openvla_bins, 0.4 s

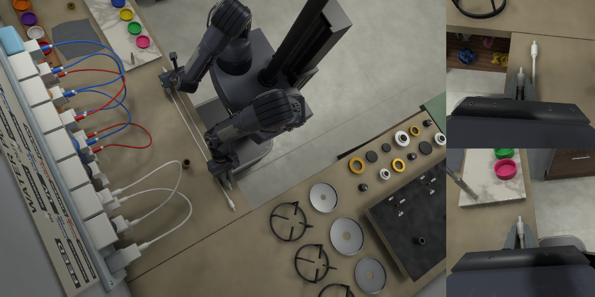R -231 -310 1328, -45 -35 82, 86 -43 29, 14. L 16 126 1250, 17 76 63, -85 43 -29, 14. Base. Camera 2087, 18 -27 -94

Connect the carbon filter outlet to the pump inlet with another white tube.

134 133 87 131 122 107 0 128 122 86 124 131 151 0 128 128 128
